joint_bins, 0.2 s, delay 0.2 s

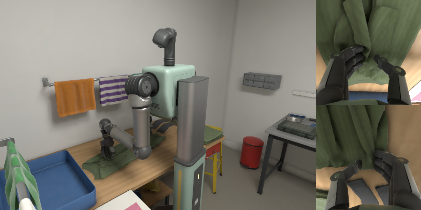R joints 4 3 0 96 12 -107 -12, 462 -274 810, -11 0 -99, 99 -1 -11, 30, tips 0 -24 145, 23 23 147, 0 23 147, -23 23 147. L joints -8 1 -5 111 2 -109 3, 387 211 820, -10 0 -99, -99 0 10, 25, tips 0 22 145, 23 -21 147, 0 -20 147, -23 -21 147. Torso joints 836. Base. Camera -576 908 1550, 59 -75 -30, -79 -62 1

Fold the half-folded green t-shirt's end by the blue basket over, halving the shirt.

115 128 128 143 129 127 128 100 128 128 128 128 128 128 128 128 128 128 128 128 114 130 127 140 128 130 129 104 128 128 128 128 128 128 128 127 128 128 128 128 128 128 128 128
